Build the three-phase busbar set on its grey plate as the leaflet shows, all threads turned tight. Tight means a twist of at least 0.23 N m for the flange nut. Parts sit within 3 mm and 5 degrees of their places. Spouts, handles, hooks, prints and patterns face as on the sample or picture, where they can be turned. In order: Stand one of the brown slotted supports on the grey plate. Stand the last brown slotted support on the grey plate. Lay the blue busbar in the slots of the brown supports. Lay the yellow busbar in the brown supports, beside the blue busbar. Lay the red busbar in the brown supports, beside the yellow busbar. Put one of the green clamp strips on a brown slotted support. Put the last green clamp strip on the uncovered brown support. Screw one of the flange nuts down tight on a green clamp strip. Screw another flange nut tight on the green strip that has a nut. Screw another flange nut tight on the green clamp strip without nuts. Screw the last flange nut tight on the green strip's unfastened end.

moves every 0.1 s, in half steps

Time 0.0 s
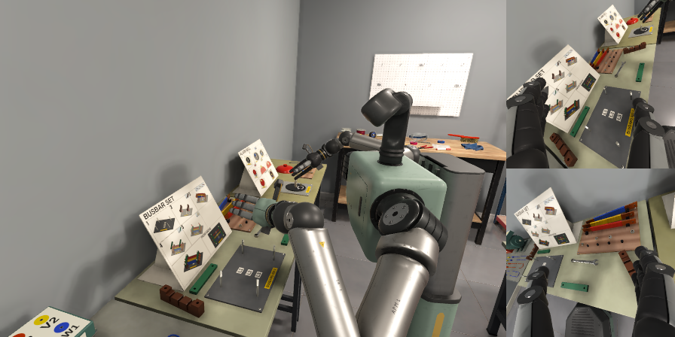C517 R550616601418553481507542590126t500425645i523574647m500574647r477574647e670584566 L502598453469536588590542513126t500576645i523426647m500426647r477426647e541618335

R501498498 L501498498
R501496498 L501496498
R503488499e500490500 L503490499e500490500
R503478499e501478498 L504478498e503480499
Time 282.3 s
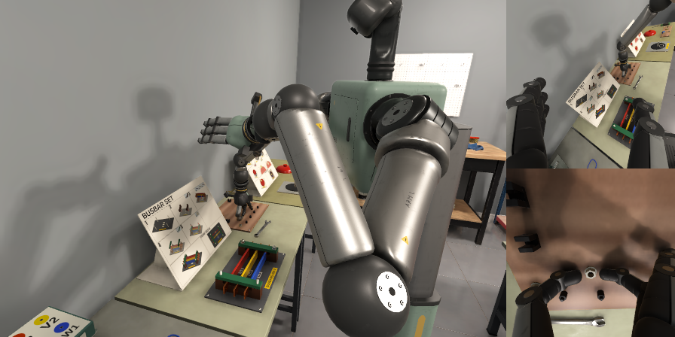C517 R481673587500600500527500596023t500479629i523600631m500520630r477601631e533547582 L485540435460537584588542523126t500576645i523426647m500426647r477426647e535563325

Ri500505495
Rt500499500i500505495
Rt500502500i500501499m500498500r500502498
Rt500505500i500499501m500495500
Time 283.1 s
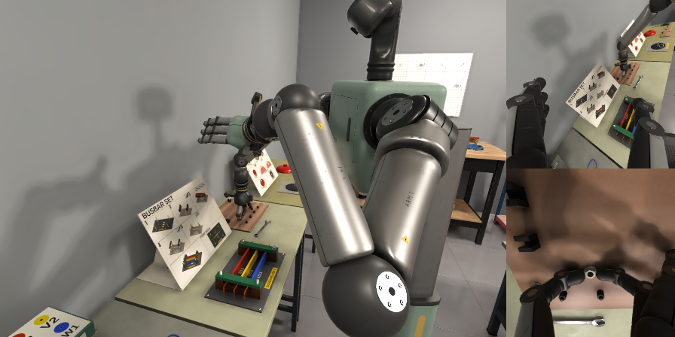C517 R482673587500600500527500596013t500483629i523603629m500514630r477600631e533547582 L485540435460537584588542523126t500576645i523426647m500426647r477426647e535563325

Rm500495500
Rt500499500m500499500
Rt500501498i500498502m500496497r500501499
Rt500503497i500494505m500493495r500498502
Rt500504497i500494505m500492495r500495504
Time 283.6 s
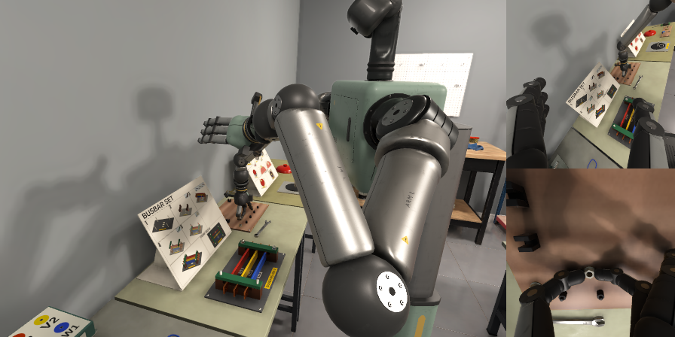C517 R482673587500600500527500596011t500483629i523602630m500512630r477600632e533547582 L485540435460537584588542523126t500576645i523426647m500426647r477426647e535563325

Ri500494505m500493496r500493506
Rt500505497i500494505m500492496r500492506
Ri500494505
Ri500494505
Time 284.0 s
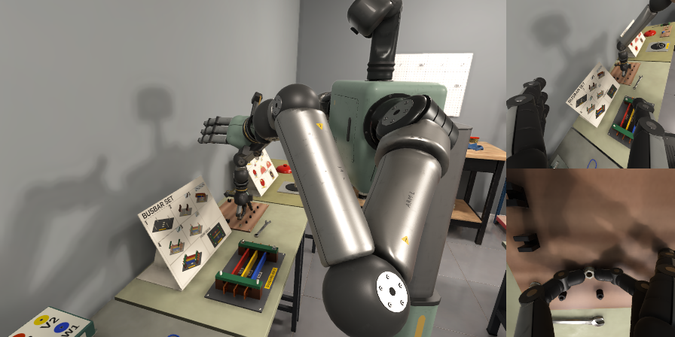C517 R482673587500600500527500596011t500483629i523597634m500512630r477596635e533547582 L485540435460537584588542523126t500576645i523426647m500426647r477426647e535563325

R502496497t500505498i500494505r500493505
R502482497
R502464497i500493505r500493505
R502442497499500502500r500494504
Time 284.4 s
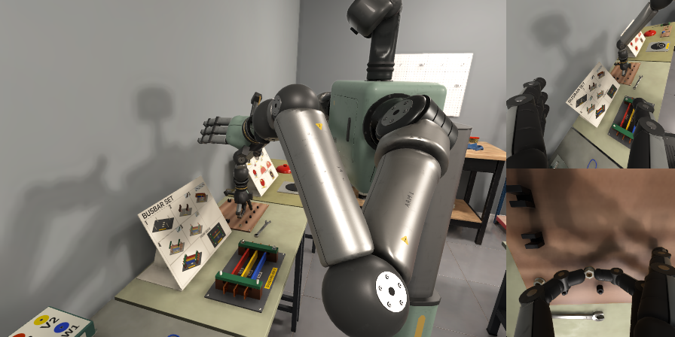C517 R482669587500600500527500596011t500483629i523592638m500512630r477590639e535544584 L485540435460537584588542523126t500576645i523426647m500426647r477426647e535563325

R502424489499498502500
R506420473500496500500
R510428450498494499500
R511442425498492499500
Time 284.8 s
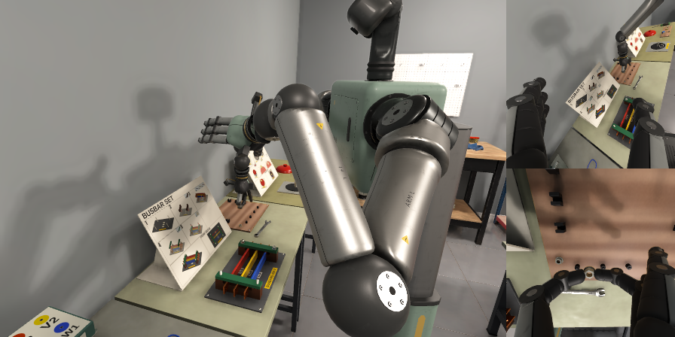C517 R482653581499600500524500597011t500483629i523589640m500512630r477586642e542536588 L485540435460537584588542523126t500576645i523426647m500426647r477426647e535563325

R514460407500488500500
R516474396500486500500
R516484392498486499500
R517494390498486499500
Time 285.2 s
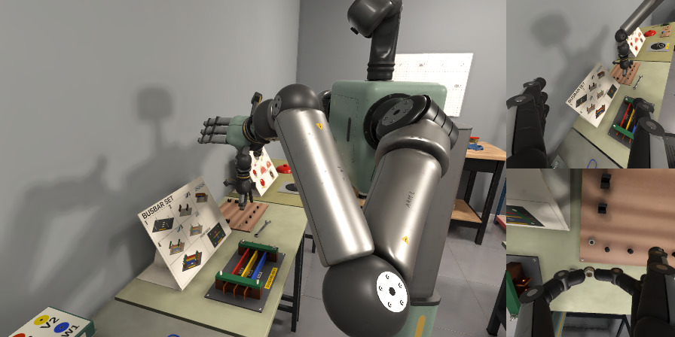C517 R485647560499600500514500599011t500483629i523589640m500512630r477586642e542535588 L485540435460537584588542523126t500576645i523426647m500426647r477426647e535563325

R518498388500486500500e458508481
R518498388500486500500
R517498390498486499500
R519498391498486499500
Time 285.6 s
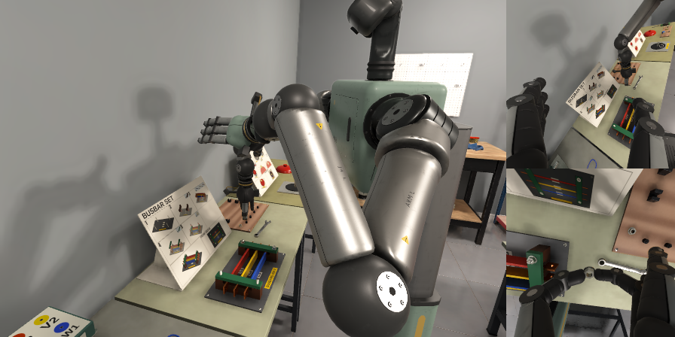C517 R489647536500600500504500600011t500483629i523589640m500512630r477586642e532538584 L485540435460537584588542523126t500576645i523426647m500426647r477426647e535563325

R517498390500486500500
R518498388500484500500
R518498393500486500500e430518441
R519498391500486500500
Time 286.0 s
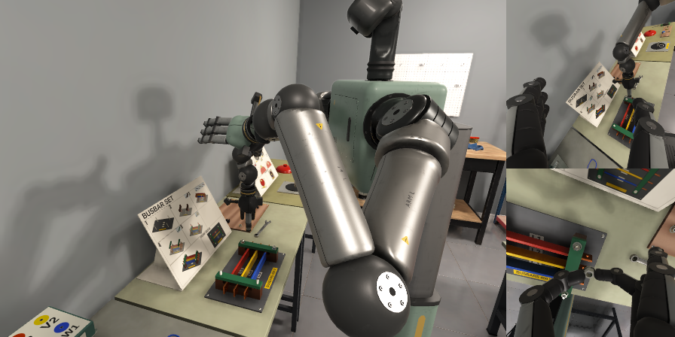C517 R493647513499600500493500600011t500483629i523589640m500512630r477586642e519543573 L485540435460537584588542523126t500576645i523426647m500426647r477426647e535563325

R518498388500486500500
R518498388498486499500
R517498390500486500500
R518498393500486500500e437510401
